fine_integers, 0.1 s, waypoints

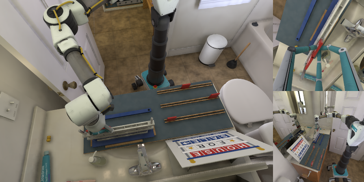R 504 -603 244, -4 2 -100, 96 -28 -4, 5, tips 0 -12 199, 6 5 197, -4 5 198. Base. Camera 737 -507 945, -45 16 -88, 42 90 -5
50376,-60346,24356,-24869,-18611,284,460,0,-1185,19888,561,515,19744,-422,512,19773,0,0,0

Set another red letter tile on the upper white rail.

50380,-60339,24382,-24867,-18607,287,1083,0,-1523,19900,814,675,19696,-673,677,19722,0,74,0
